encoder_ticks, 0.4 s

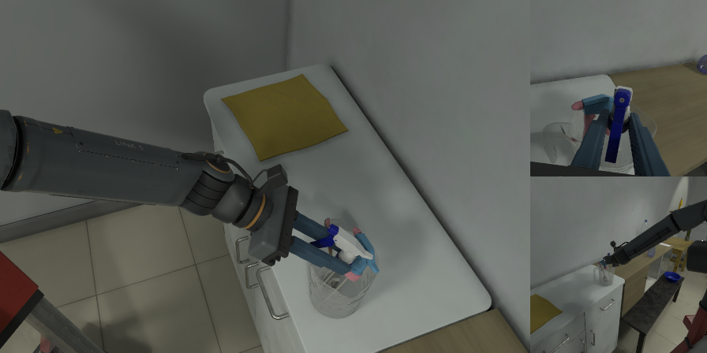R joints -56 12 120 -93 34 116, 549 445 165, 82 21 -54, 27 -96 4, 29. Torso joints 548. Camera 594 41 869, -27 56 -78, 90 43 0
1407,2189,3416,994,2440,3373,29,548

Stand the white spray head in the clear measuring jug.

1404,2201,3421,977,2448,3401,1,548
